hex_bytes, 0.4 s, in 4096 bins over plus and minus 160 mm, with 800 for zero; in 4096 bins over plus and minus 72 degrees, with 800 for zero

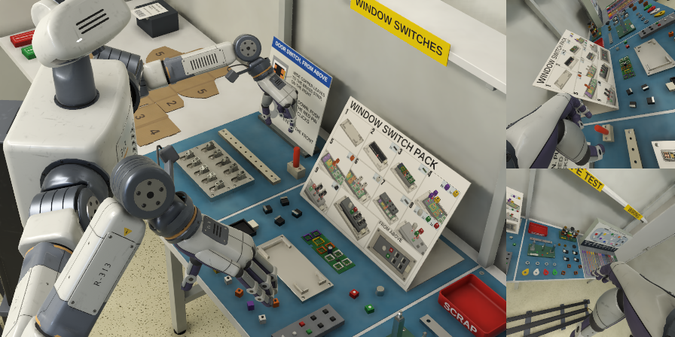R -36 847 783, 0 100 0, 100 0 -5, 96, tips 15 -12 123, 21 106 124, 4 106 125, -13 107 122, -28 104 102. L 72 1222 1702, 4 100 -1, -84 4 54, 34, tips 15 -13 124, 15 -80 125, 6 -43 74, -10 -41 66, -22 -39 60. Base. Camera 1392, 0 63 78, 100 0 0

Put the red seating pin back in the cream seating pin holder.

800800800800800800000800800800800800800800800800800800800800800800A97C0D7347DA7FC6D8A43800800800800800800800800800800800800800800800800800800
